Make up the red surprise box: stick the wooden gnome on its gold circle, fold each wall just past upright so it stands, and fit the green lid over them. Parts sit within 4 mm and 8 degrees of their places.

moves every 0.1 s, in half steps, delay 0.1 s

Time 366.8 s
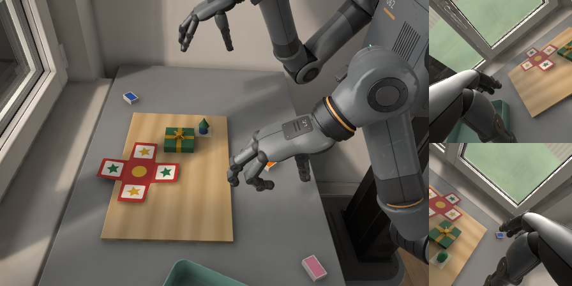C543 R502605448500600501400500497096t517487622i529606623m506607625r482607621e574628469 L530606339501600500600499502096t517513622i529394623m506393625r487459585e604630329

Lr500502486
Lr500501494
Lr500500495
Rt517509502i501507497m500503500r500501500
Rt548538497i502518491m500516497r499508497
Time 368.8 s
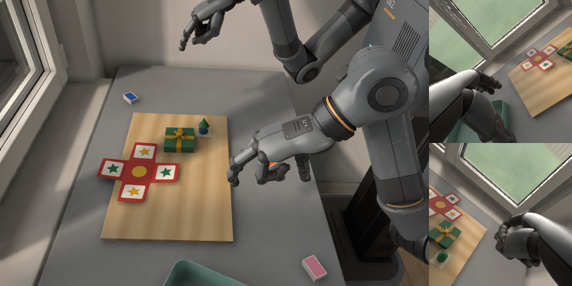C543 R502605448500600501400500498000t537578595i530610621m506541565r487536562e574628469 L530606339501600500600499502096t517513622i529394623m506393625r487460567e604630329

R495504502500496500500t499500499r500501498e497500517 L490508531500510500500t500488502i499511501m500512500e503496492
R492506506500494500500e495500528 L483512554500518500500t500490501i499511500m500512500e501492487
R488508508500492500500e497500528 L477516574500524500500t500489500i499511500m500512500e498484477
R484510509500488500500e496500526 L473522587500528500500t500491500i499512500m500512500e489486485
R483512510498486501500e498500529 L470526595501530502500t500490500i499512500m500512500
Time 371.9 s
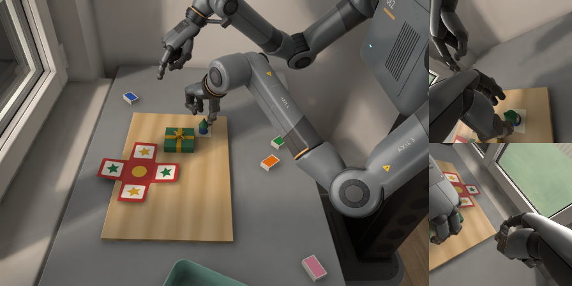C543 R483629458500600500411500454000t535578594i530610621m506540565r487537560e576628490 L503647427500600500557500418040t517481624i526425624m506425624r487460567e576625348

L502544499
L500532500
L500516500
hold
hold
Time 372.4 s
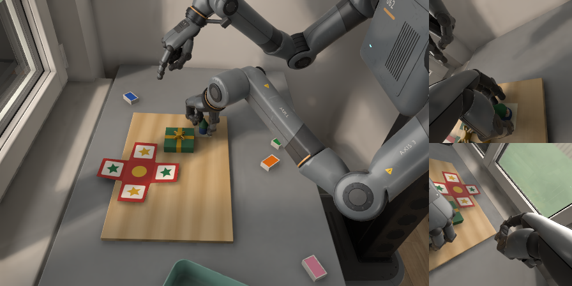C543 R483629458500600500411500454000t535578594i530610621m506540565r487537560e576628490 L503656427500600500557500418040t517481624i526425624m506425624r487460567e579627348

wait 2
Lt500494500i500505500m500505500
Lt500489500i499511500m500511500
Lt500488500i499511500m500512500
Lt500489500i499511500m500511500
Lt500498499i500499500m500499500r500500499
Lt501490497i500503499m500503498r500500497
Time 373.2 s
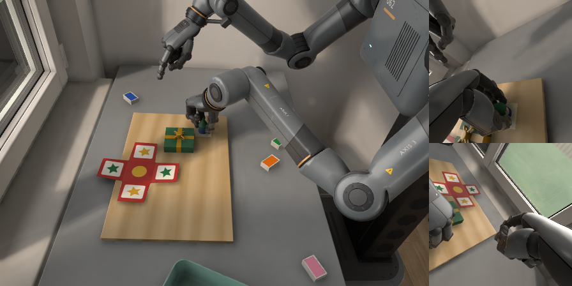C543 R483629458500600500411500454000t535578594i530610621m506540565r487537560e576628490 L503656427500600500557500418019t517471624i525437625m506436625r487460567e579627348

Lt501483494i500506497m500506496
Li499508497m500508496r500500497
Lt501485495i499509497m500510496r500500497
Lm500510497r500500497
Lr500500497
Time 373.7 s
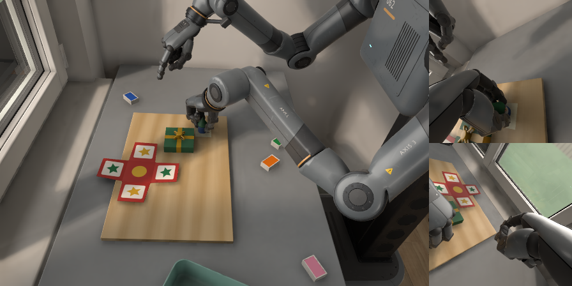C543 R483629458500600500411500454000t535578594i530610621m506540565r487537560e576628490 L503656427500600500557500418016t517469623i525436624m506435624r487459563e579627348

Lr500500497
hold
L501492502i499507498r500499497
L501478502
L499458498
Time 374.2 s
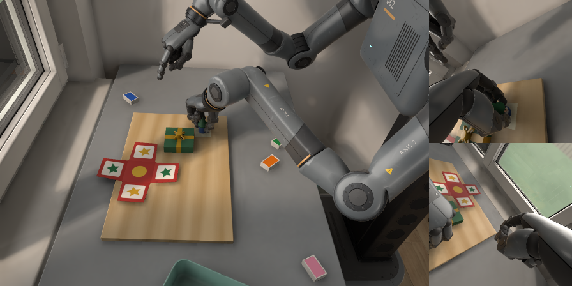C543 R483629458500600500411500454000t535578594i530610621m506540565r487537560e576628490 L503655427500600500557500418016t517469623i525437624m506436624r487459558e579627348

L496440495r500499499
L483440481
L459458457e479480492
L440476440
L432490432
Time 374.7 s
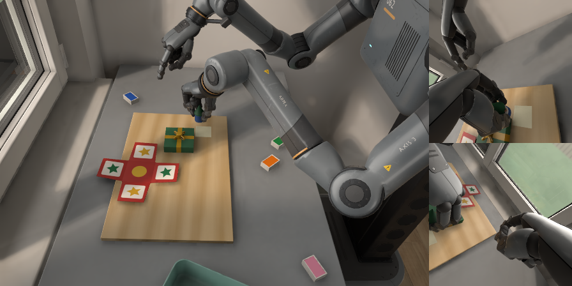C543 R483629458500600500411500454000t535578594i530610621m506540565r487537560e576628490 L497642421500600500557500418016t517469623i525437624m506436624r486458557e573622346

L430496428
L430498428
L431500430
L431498430
L431500430
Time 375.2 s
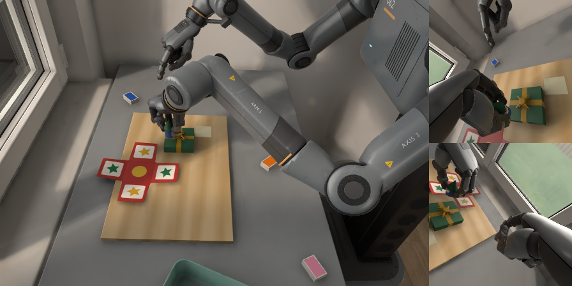C543 R483629458500600500411500454000t535578594i530610621m506540565r487537560e576628490 L480641404500600500557500418016t517469623i525437624m506436624r486458557e568615343

L433502429
L445516442
L460538461
L480548480
L492540493
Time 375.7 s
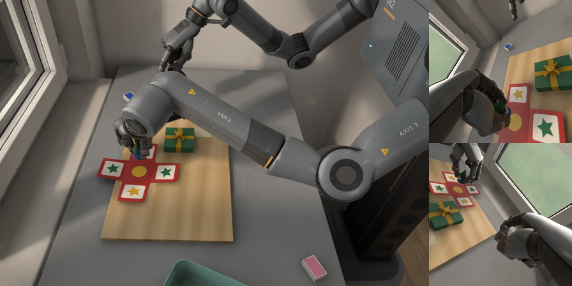C543 R483629458500600500411500454000t535578594i530610621m506540565r487537560e576628490 L464647387501600500557500418016t517469623i525437624m506436624r486458557e561607345

L499524498
hold
L501502502
hold
hold
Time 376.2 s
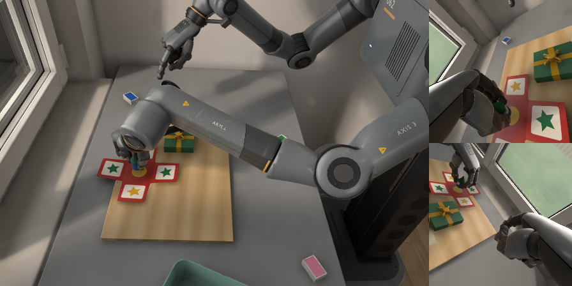C543 R483629458500600500411500454000t535578594i530610621m506540565r487537560e576628490 L463652386500600500557500418016t517469623i525437624m506436624r486458557e561608345

hold
hold
hold
L501498502502500499500
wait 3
L502502499
L504506498
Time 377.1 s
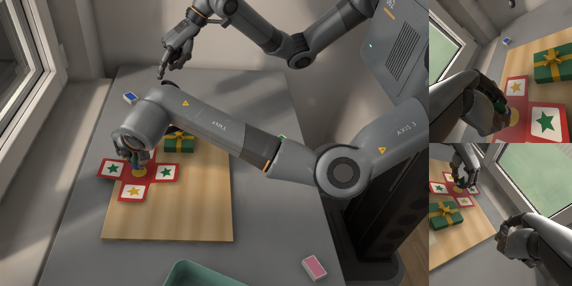C543 R483629458500600500411500454000t535578594i530610621m506540565r487537560e576628490 L464651387500600500557500418016t517469623i525437624m506436624r486458557e561608345

L505510498
L505510498
L504510498
L502510499
L502510499
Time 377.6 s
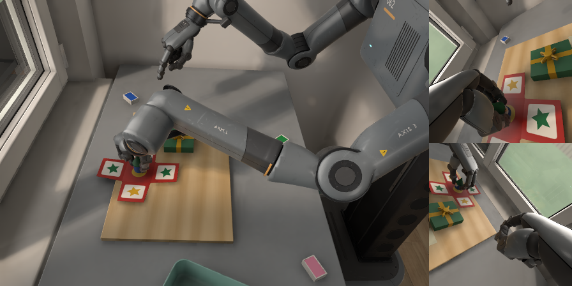C543 R483629458500600500411500454000t535578594i530610621m506540565r487537560e576628490 L465654386500600500557500418016t517469623i525437624m506436624r486458557e562609345

L500508500
L500506500
L500504500
L500506500m500510495r500499500
L500506500
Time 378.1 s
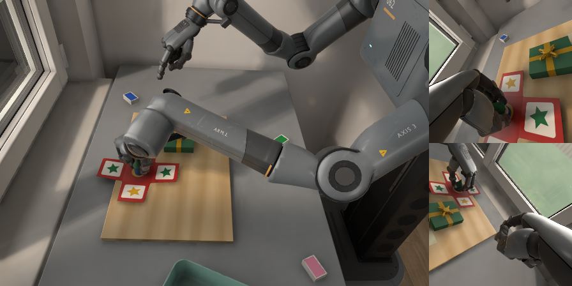C543 R483629458500600500411500454000t535578594i530610621m506540565r487537560e576628490 L465656386500600500557500418016t517469623i525437624m506436624r486457556e562610345

L500506500
L500508500
L500510500
L502512499
hold
L498502501
hold
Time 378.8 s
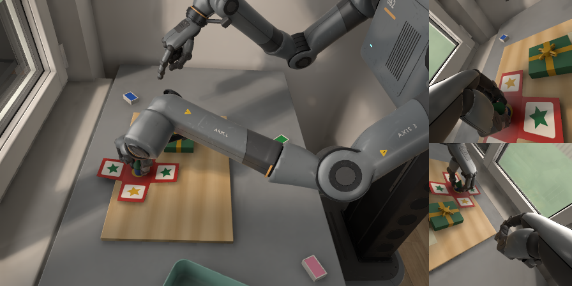C543 R483629458500600500411500454000t535578594i530610621m506540565r487537560e576628490 L465656386500600501557500418016t517470623i525438624m506436623r486457557e562610346

L500502500
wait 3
L500496500
L502492499m500508497
L500492500
hold
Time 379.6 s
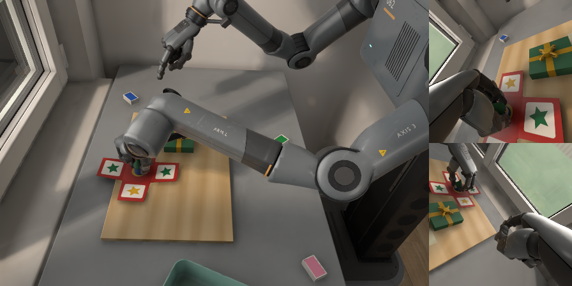C543 R483629458500600500411500454000t535578594i530610621m506540565r487537560e576628490 L465656387501600500557500418016t517470623i525438624m506436623r486457557e562610345

hold
L500498500
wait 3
L501498497
hold
hold
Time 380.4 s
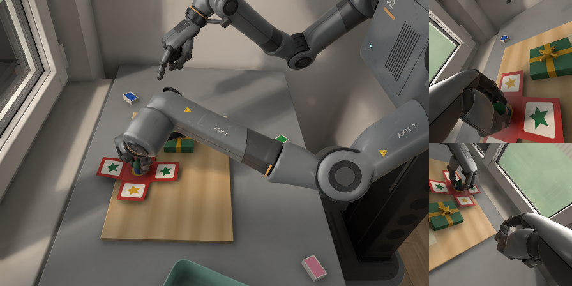C543 R483629458500600500411500454000t535578594i530610621m506540565r487537560e576628490 L465655386500600500557500418016t517470623i525438624m506436623r486457557e562610345

hold
L500484500
L504466500
L523454496500504500500
L546454490500510500500
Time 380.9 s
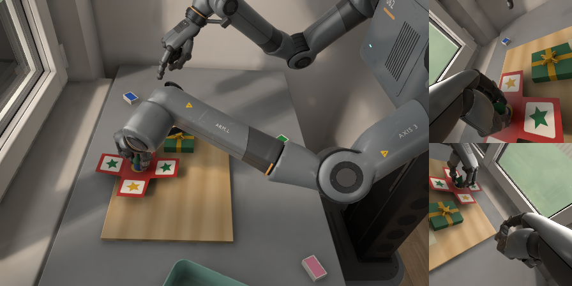C543 R483629458500600500411500454000t535578594i530610621m506540565r487537560e576628490 L465650386500600500557500418016t517470623i525438624m506436623r486457557e562609344

L573470482500514500500
L596490479500518500500
L606502476499520498500
L606504476499520498500
L598512480499520498500
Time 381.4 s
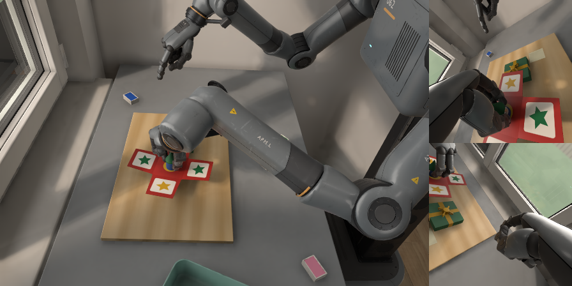C543 R483629458500600500411500454000t535578594i530610621m506540565r487537560e576628490 L488645381500600500544500410016t517470623i525438624m506436623r486457557e576616332

L587526483499518498500
L556542488501512497500
L524550494
L504542500
L499528503
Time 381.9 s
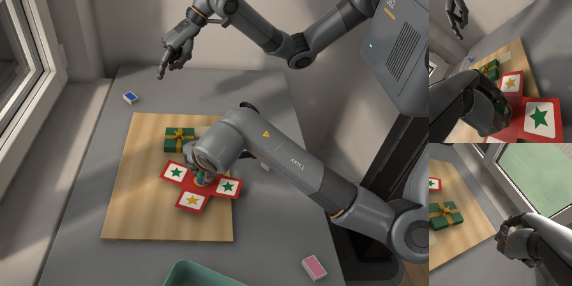C543 R483629458500600500411500454000t535578594i530610621m506540565r487537560e576628490 L503654378500600500535500406016t517470623i525438624m506436623r486457557e590621324

L500514500
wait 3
Lt501492498i500503499m500504499
Lt500499500i500501500m500501500
Lt500501500i500499500m500499500
Lt500502500i500498500m500498500
Lt500502500i500498500m500498500
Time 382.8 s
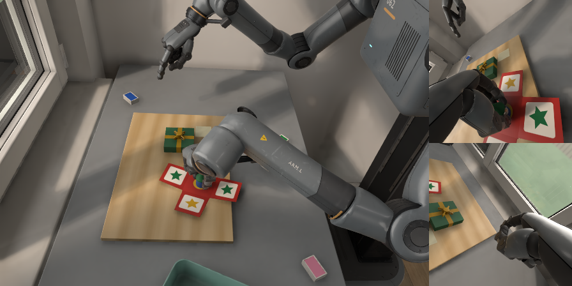C543 R483629458500600500411500454000t535578594i530610621m506540565r487537560e576628490 L503656378500600500534500406019t517471623i525437624m506435624r486457557e591622325

Lt500502500i500497500m500498500
Lt500508500i501491500m500491500r500502504
Lt500514500i501486500m500486500r500503506
Li501488501m500488501r500502507
Li501492501r500501505
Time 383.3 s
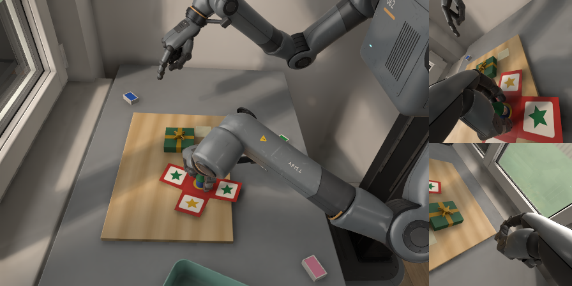C543 R483629458500600500411500454000t535578594i530610621m506540565r487537560e576628490 L503657378501600500535500406037t517479623i526427624m506425624r487459560e591622325

Lr500500504
Lt500502500i500499500
hold
Lr500500501
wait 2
R501502493 L500494500
R502504481 L500484500
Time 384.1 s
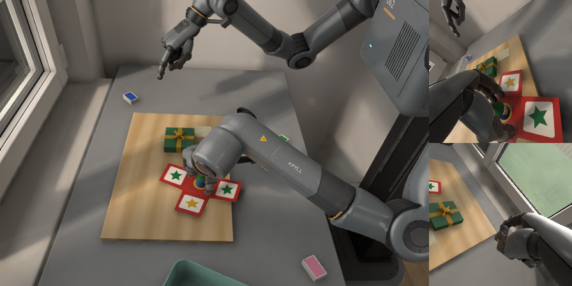C543 R483629458500600500411500454000t535578594i530610621m506540565r487537560e576628490 L503657378501600500535500406052t517487623i527419625m506419625r487460567e591622325

R503510463 L500472500
R505514443 L502458499
R506518427e496498495 L505448496500502500500
R508522415e495496494 L509442491500504500500
R508524411e491494491 L521454477500510500500
